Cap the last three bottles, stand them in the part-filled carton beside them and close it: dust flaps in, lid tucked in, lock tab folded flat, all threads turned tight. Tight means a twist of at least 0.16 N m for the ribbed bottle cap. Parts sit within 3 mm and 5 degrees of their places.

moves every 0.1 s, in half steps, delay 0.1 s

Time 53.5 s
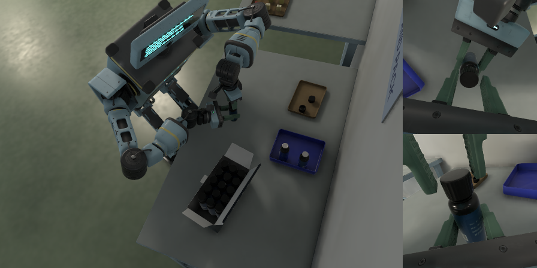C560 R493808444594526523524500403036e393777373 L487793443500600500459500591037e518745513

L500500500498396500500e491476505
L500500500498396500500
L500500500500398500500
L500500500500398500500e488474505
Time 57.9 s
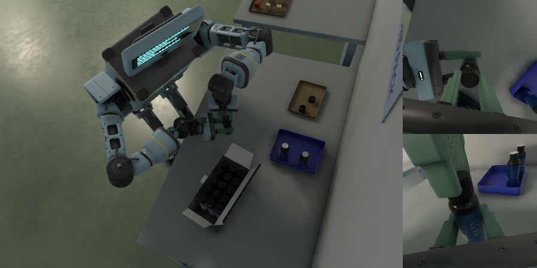C560 R486808427596526513514499401036e380777366 L481793426500600500599500490029e520755490

B529468430
B530467428
B529467429
B527469434
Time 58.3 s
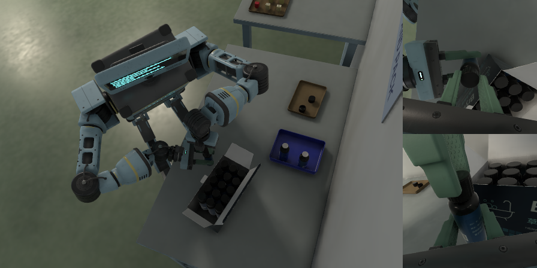C560 R463808385596526490490500400036e349777352 L457794386500600500594500467029e512755445

B524473441
B519478451
B514484464
B509491479
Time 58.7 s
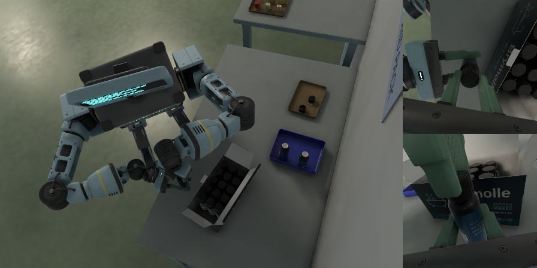C560 R439808360593526474473500404036e320777347 L434794362500600500587500451029e496755408

B504497492
hold
hold
hold
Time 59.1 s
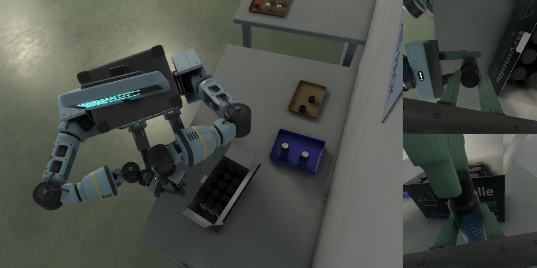C560 R436808357592526472471500404036e314777346 L430794359500600500586500449029e492755400

hold
hold
hold
R500500500500500500516 L500500500500500500496
hold
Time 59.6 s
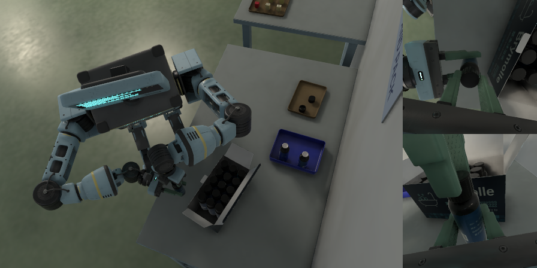C560 R436808357592526472471500404036e314777346 L430794359500600500586500449029e493755400

hold
hold
hold
hold
hold
